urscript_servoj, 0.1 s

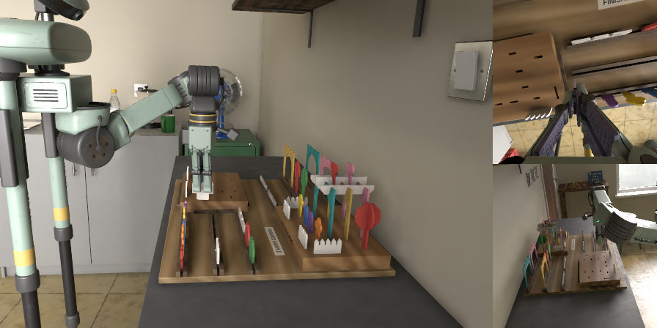R joints -45 111 68 128 60 93 -77, 526 -146 94, 0 0 -100, -19 -98 0, 4. Torso joints 601. Base. Camera 501 -1075 386, 13 96 -25, 99 -13 3
servoj([-0.7858, 1.9309, 1.1787, 2.2362, 1.0498, 1.6296, -1.3474])
rq_move(247)
set_torso([0.601])
set_base([0.000, 0.000, 0.0000])

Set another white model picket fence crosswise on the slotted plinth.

servoj([-0.8692, 1.8894, 1.1453, 2.2826, 1.0551, 1.6587, -1.4718])
rq_move(255)
